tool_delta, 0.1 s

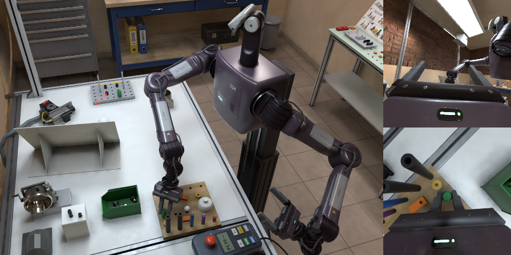R -74 1234 891, -16 91 -38, -92 0 38, 24. L 285 964 743, -73 -57 39, 47 0 88, 110. Base. Camera 1282, 2 65 76, 100 -3 0

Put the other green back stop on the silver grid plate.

R502500496500500500492 L500500500 B500500500
